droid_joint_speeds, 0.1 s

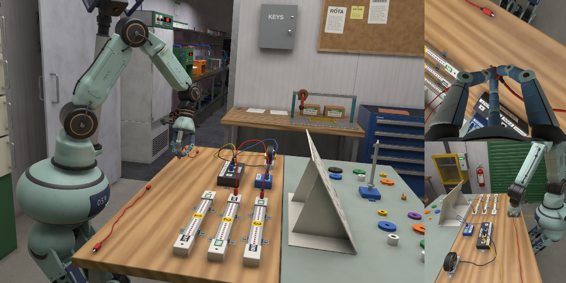R joints -43 19 114 -25 61 -31, 307 197 119, -1 -40 -92, -1 92 -40, 5, tips 0 -7 144, 12 4 145, -11 3 145. Torso joints 277. Base. Camera 754 -1245 561, -21 95 -25, 97 23 5

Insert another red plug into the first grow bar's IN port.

[0.90, -0.39, 0.25, 0.80, -0.79, -1.41, 1.00, 0.000, 0.000, 0.000, 0.000, 0.000, 0.000, 0.000, 0.000, 0.000, 0.000, 0.000, 0.000, 0.00]
